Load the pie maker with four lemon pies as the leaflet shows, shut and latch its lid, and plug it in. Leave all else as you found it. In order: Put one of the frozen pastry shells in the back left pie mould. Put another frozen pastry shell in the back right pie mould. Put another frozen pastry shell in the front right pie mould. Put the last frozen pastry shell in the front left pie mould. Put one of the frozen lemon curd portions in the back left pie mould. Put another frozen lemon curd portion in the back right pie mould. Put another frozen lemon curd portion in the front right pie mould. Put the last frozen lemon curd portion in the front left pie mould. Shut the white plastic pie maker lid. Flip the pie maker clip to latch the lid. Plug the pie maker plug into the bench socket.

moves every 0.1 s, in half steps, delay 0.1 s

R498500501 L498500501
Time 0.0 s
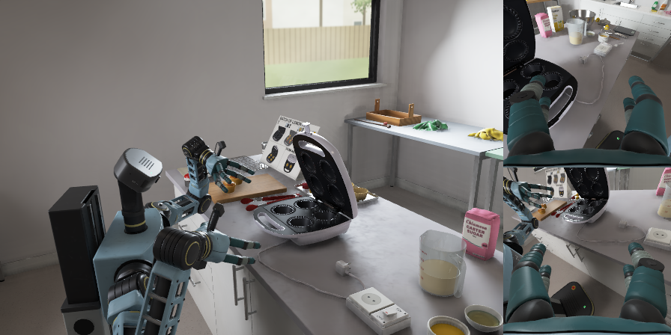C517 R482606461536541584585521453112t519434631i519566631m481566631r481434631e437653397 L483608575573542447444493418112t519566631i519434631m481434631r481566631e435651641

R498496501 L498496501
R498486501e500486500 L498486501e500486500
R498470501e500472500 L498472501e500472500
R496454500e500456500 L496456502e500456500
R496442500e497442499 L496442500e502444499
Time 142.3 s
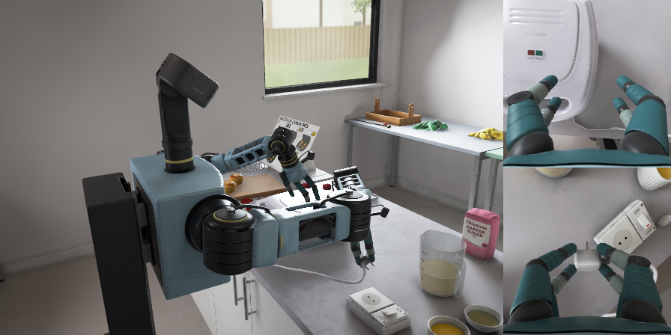C517 R574642501517595475471481406026t519478631i519521631m481527632r481476632e546582441 L539619561534592520545503411082t519549631i519451631m481451631r481549631e453598577

R511496459512538529500m500479493 L547510406499548507500
R508496457514540529500m500478493r500518494 L547512406499550507500
R505498456518540527500m500477493r500519494 L547514406499548507500
R504498457519540525500m500476492 L546514404500548506500
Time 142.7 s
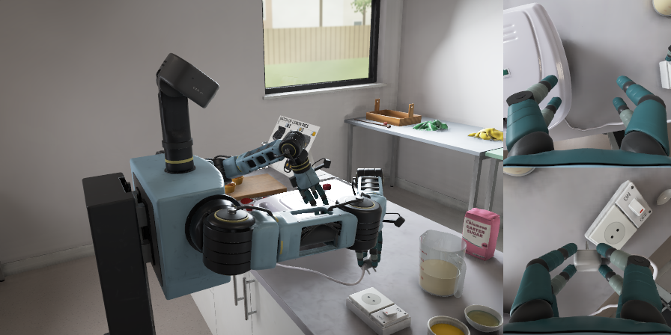C517 R576642495496598481454481413026t519479631i519521631m481526632r481475632e549584436 L547621546534594510519504402082t519549631i519451631m481451631r481549631e464599573

R503500455521540524500r500520493 L546516404500548506500
R500502454523538523500m500475491r500521493 L546518404500548506500
R498502455525538522500m500474491 L547520406499550509500e565506449
R496504454528538521500m500473490r500522492 L547522406499548509500
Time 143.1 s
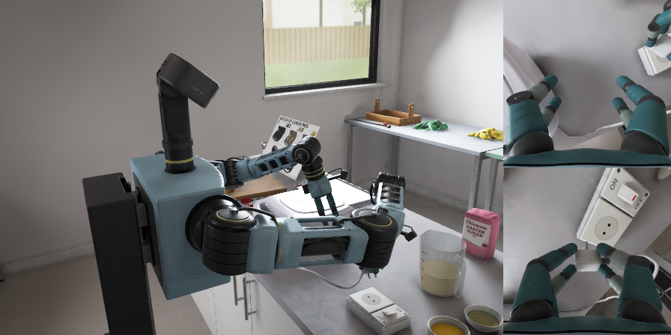C517 R576642489481598495438484423025t519479631i519521631m481526632r481475632e552587424 L555624530531595502492504400082t519549631i519451631m481451631r481549631e475600566

R496504454529538518500m500472490r500523492 L545524407499548507500
R493504453530538515500 L545526407500548506500
R491504454532536515500m500471489r500524492 L545528407500548506500
R489506453533536512500m500470489r500525491 L545530407500548506500
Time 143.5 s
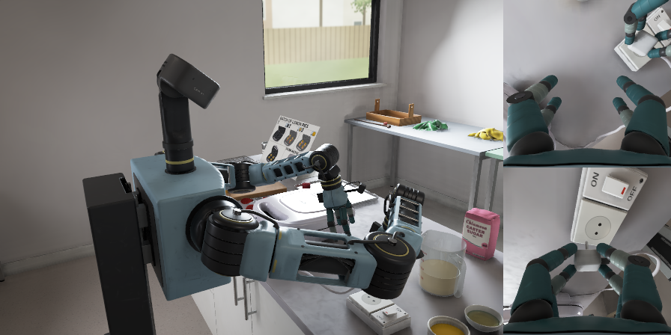C517 R575643482473595516424490435025t519479631i519521631m481525632r481475632e554591408 L563628515525597494465503406082t519549631i519451631m481451631r481549631e485600557

R488506455534534509500i500501501m500470488 L546532409499548507500
R488508457534534508500m500469488r500526491 L543532412499546507500
R489510463531530506500m500468487r500526490 L537530423500540504500
R490514472524524505500r500527490 L531524439499532503500
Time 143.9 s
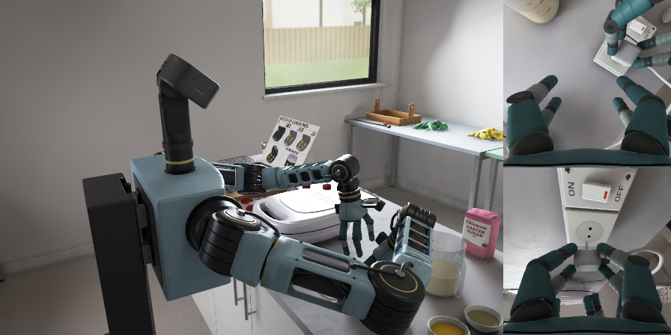C517 R574644476474588539413497450026t519479631i519521631m481525632r481475632e551596390 L570634500518598488442501419082t519549631i519451631m481451631r481549631e494598546

R492514482516514502500m500467486r500528489 L520516459498522501500
R494510492507508501500
Rm500466486r500529489
Rm500466485r500530488
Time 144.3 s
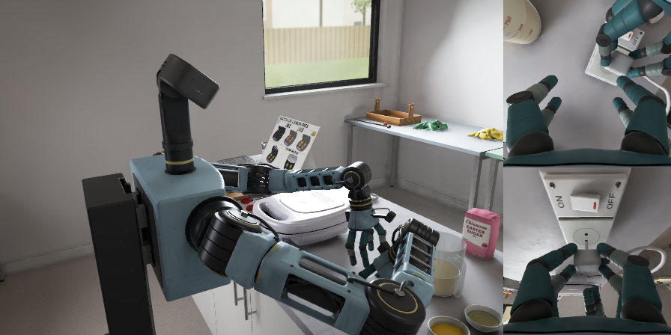C517 R573646473477584549409500458026t519479631i519521631m481525632r481475632e547598380 L574636493515598486432499427082t519549631i519451631m481451631r481549631e499596537

Rm500465485
Rm500465484r500531487
Rm500464484
Ri500500499m500463483r500532486
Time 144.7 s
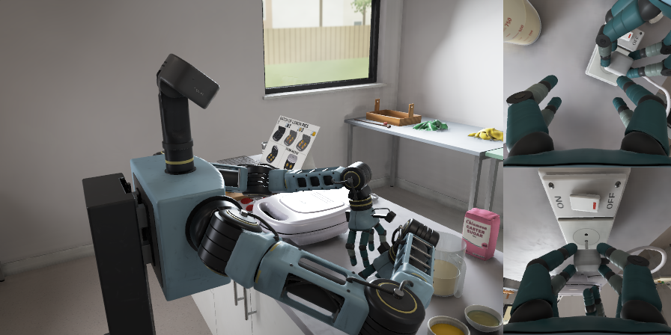C517 R573646473477584549409500458026t519479631i519521631m481525632r481475632e547598380 L574636493515598485432499427082t519549631i519451631m481451631r481549631e499596537

R496498502
R495498504m500462482r500533485
Ri500501500r500534485
Rm500461481
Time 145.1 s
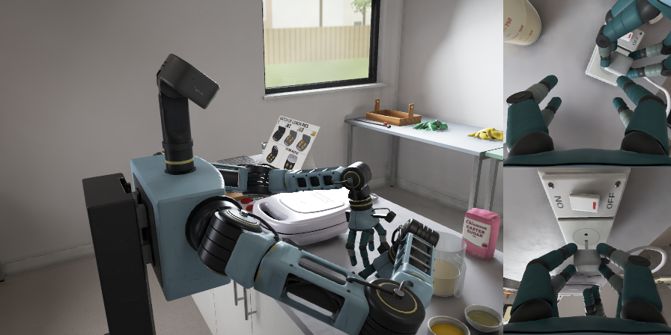C517 R573646473477584549409500458025t519479631i519521631m481525632r481475632e547598380 L574636493515598485432499427082t519549631i519451631m481451631r481549631e499596537

Rr500535485
Rm500460480r500535484
Rt499501500r500536484
R496500502r500537483
R496506502499496503500
R499514503495494504500r500538482
R499518503495492504500t500501499 L496500502
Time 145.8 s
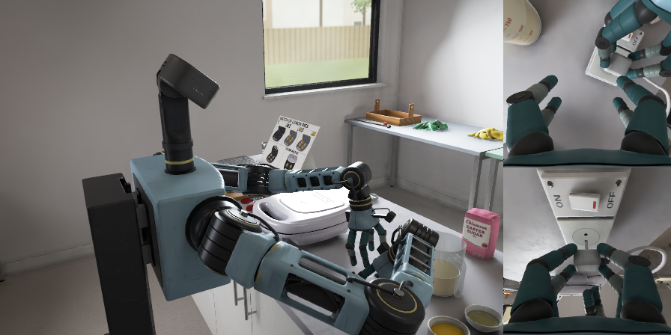C517 R573647473476584548410499457026t518479631i519521631m481525632r481475632e547598381 L574636493515598485432499427082t519549631i519451631m481451631r481549631e499596537

R500518504r500539481
R498516501
R496514502
R496512500498500501500i500500501r500540480
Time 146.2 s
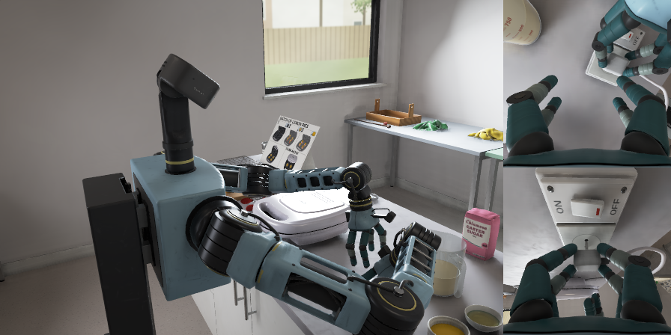C517 R573650474473585546411497454026t518479631i519521631m481525632r481475632e547599383 L574636494515598485432499427082t519549631i519451631m481451631r481549631e499596537

R496512502
R496514502 L496498502
R496514502
Rt500500501
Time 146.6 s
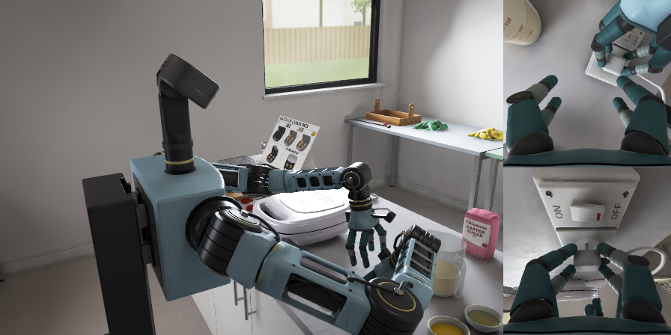C517 R573652474473585546411496455026t518479630i519521631m481525632r481475632e547600384 L574636493515598485432500427082t519549631i519451631m481451631r481549631e498596537

hold
hold
hold
hold
Rt500494500i500506499m500465482r500535482 L502514490502500499500
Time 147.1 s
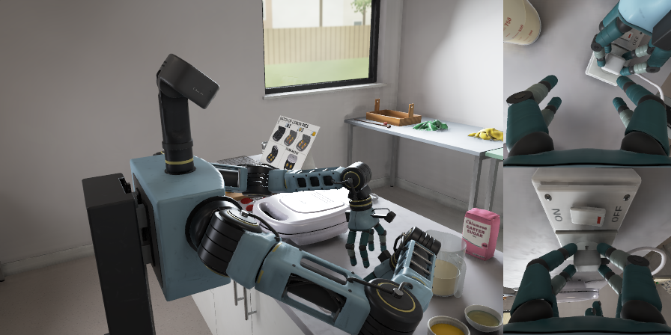C517 R573653474473585546411496455026t518479631i519521631m481525632r481475632e547600384 L574636493515598485432499427082t519549631i519451631m481451631r481549631e499596537

Rt500486500i500514499m500471486r500529486 L507530482
Rt500484500i500516499m500472486r500528486 L511542474
Rt500489500i500509500m500474488r500526488 L511546474
Rt500498500i500502500m500475488r500525489 L507544482
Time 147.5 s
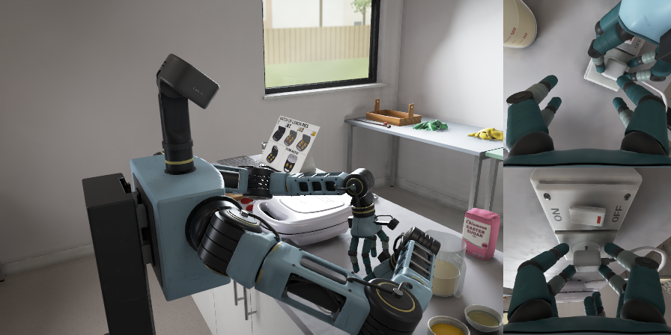C517 R573653474473585546411496455052t519465631i519534631m481525631r481475630e547600384 L575641491515598486432500427082t519549631i519451631m481451631r481549631e499597535

Rt500502500m500476489r500523490 L502538490
Rt500503500m500478490r500522491 L498526496
Ri500499500m500479491r500521492 L497516499
Rt500502500m500480492r500519493 L497510499
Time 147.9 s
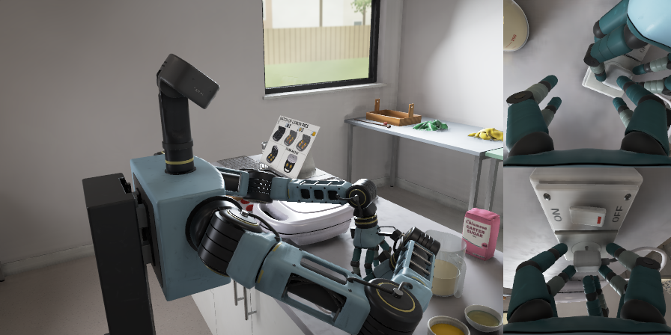C517 R573653474473585545411496455052t518465631i519534631m481525630r481475630e547600384 L576647489515598486432500427082t519549631i519451631m481451631r481549631e500598532

Rt500502500m500481493r500518494 L496508502
Rt500502500m500482494r500517495 L496506502
Rm500484494r500515495 L496506502
Rt500502500m500485495r500514496 L496506502
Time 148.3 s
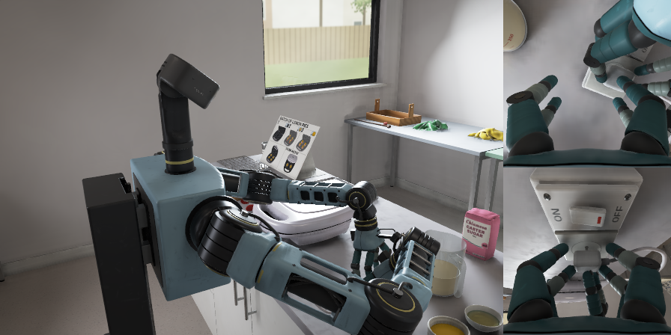C517 R573653474473585545411496455050t518467631i519534631m481526630r481475630e547600384 L576649489515598486432500427082t519549631i519451631m481451631r481549631e499599531

Rm500486495r500513496 L496506500
Rm500488496r500511497 L496508502
Rm500489497r500510498 L496510502
Rt500500499m500490497r500508498
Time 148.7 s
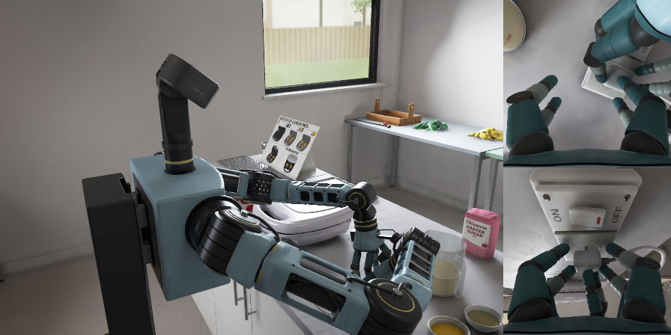C517 R573653474473585545411496455049t518468631i519534631m481526630r481475630e547600384 L576649489515598485432500427082t519549631i519451631m481451631r481549631e499599531

Rm500491498r500507499
Rm500492498r500505499
Rt501499500m500493499r500504500
Rm500494499r500503500
Rm500495499r500501500
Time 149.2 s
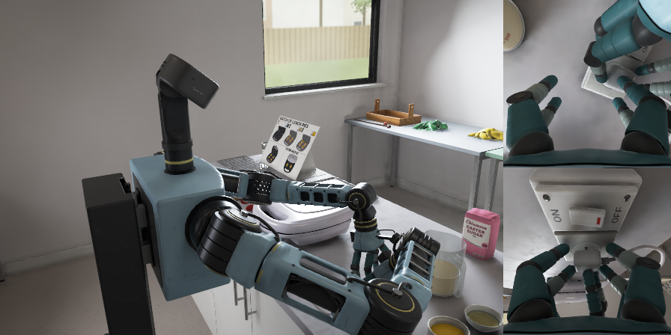C517 R573653474473585545411496454049t519468630i519534631m481527630r481474630e547600384 L576649489515598485432499427082t519550631i519451631m481451631r481549631e499600531

Rm500496499r500500501
Rt499499500m500498499r500499500 Lt500499501
Rm500499500r500498501
Rm500499500r500497500
Rm500501500r500496500
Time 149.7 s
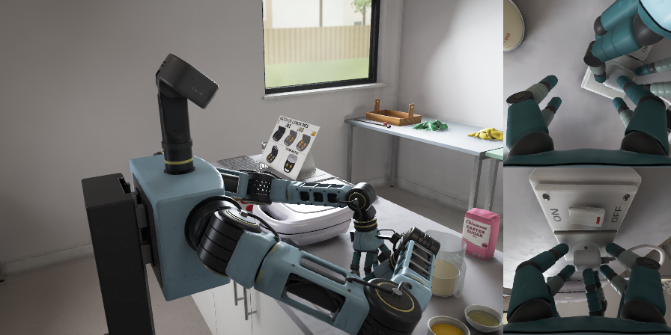C517 R573653474473585545411496454050t518467631i519534631m481527630r481472631e547600384 L576649489515598485432499427082t519549631i519451631m481451631r481549631e499600531

Rm500502500r500496500 Lt499499500
Rr500496500
Rm500503500
Rm500504500
